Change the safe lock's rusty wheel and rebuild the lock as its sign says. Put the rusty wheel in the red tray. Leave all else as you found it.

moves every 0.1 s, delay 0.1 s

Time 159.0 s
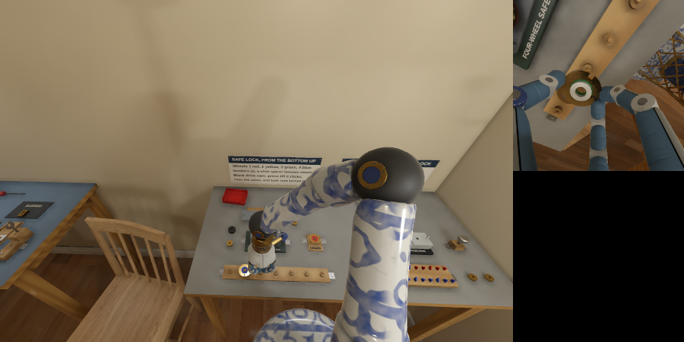C540 R504682334501600500506500400030t500449647i508504646m492504645e549556312

R500528500
R500522500
R500515500500500499500
R500510500
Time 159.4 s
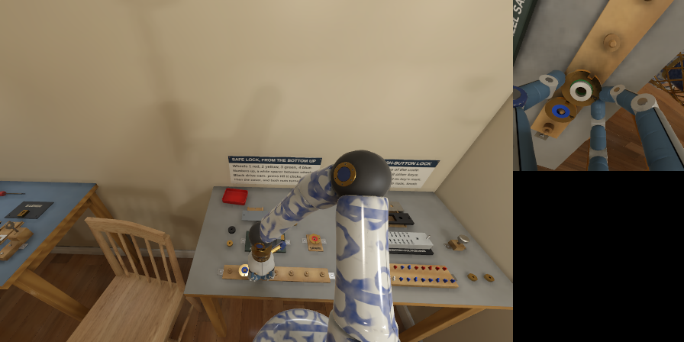C540 R504694334501600500506500400030t500449647i508504646m492504645e544562319

R500506500
R500503500
hold
hold
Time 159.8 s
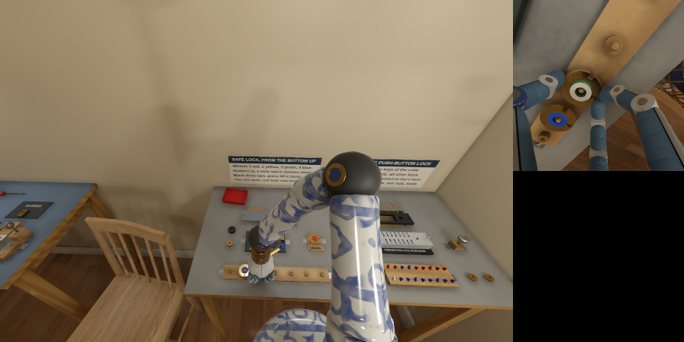C540 R504697334502600499506499400030t500449647i508504646m492504645e542564321

Rt500492500i503501500m497501500
hold
Rt500491499
Rt500493499i502502500m498502500
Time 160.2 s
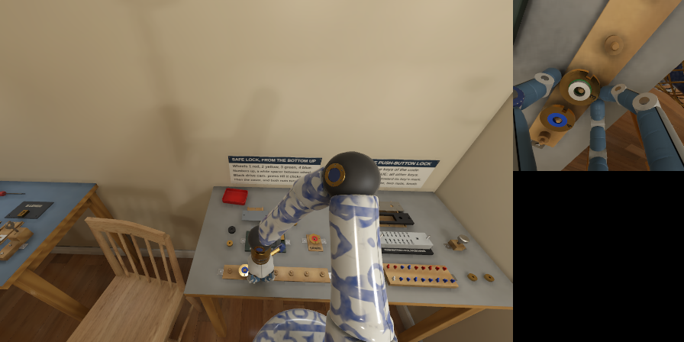C540 R504697334502600500506500400037t500443647i510505646m490504645e542564321

Rt500499500i502502500m498502500
Rt500502501i502502500m498502500
Ri502502500m497502501
Rt500502500i503502500m497503501
